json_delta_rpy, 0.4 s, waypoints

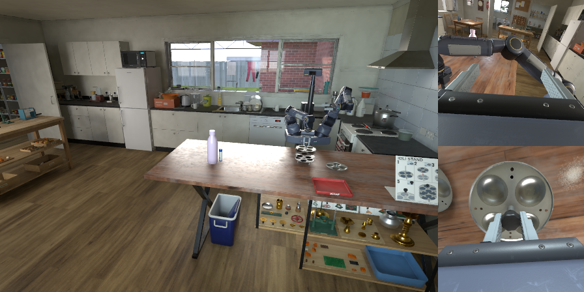R 645 -122 176, 0 0 -100, -17 -99 0, 30. L 372 52 459, 0 -100 -7, -99 -1 11, 110. Base. Camera 2769 -565 894, -93 -15 -34, -16 99 0

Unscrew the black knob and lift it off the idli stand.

{"right": {"position": {"x": 0.5, "y": -0.2, "z": -2.0}, "rotation": {"roll": -0.4, "pitch": -0.1, "yaw": -4.2}, "grip": 0.41}, "left": {"position": {"x": 0.1, "y": -0.3, "z": 0.0}}, "base": {"forward": 0.1, "left": 0.0, "turn_left": 0.0}}
